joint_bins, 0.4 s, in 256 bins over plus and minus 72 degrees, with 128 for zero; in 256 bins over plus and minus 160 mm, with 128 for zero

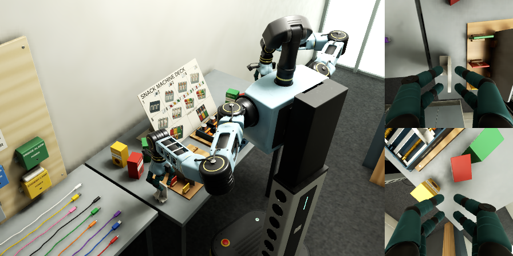R joints 122 76 -120 131 96 -86 76, 361 -270 965, 0 0 -100, 92 -39 0, 16, tips 18 -16 131, 19 16 131, -19 16 131, -19 -16 131. L joints 87 134 -103 138 -100 79 -76, 198 457 886, 0 0 -100, 16 -99 0, 20, tips 19 18 131, 19 -18 131, -19 -18 131, -19 19 131. Torso joints 682. Base. Camera -635 978 1948, 61 -49 -63, -62 -78 1

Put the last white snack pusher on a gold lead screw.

128 128 128 128 128 128 128 37 128 128 128 128 128 128 128 128 128 128 128 128 127 128 126 127 127 126 128 8 128 124 128 128 131 128 128 131 128 128 125 128 128 128 128 128
